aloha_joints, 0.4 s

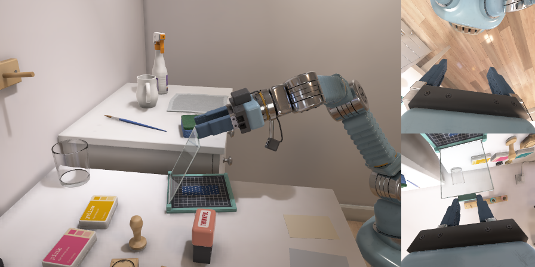R joints 19 24 41 66 -94 57 63, 702 -394 919, 78 -53 -33, 56 83 0, 40. L joints -61 12 -10 71 -11 113 48, 309 32 905, 0 0 -100, 0 100 0, 94. Torso joints 194. Camera 1093 100 1179, -57 -72 -40, -79 61 2
[-1.062, 0.203, -0.173, 1.236, -0.200, 1.975, 0.835, 1.00, 0.329, 0.424, 0.712, 1.153, -1.636, 0.995, 1.097, 0.43, 0.194]

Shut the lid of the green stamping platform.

[-1.062, 0.203, -0.173, 1.234, -0.200, 1.976, 0.834, 1.00, 0.405, 0.333, 0.784, 1.338, -1.444, 1.100, 1.103, 0.37, 0.193]
